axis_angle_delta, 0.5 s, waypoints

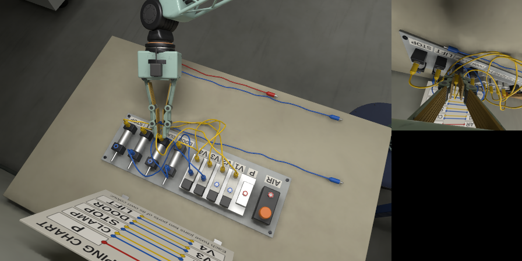R 934 603 75, -29 77 -56, -93 -36 0, 12. Camera 647 814 839, 22 -31 -92, -90 -42 -8

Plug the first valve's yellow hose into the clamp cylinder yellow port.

position: 0.0 0.1 -0.3; rotation: -0.98 -0.21 0.01 0.9; gripper: 2.3
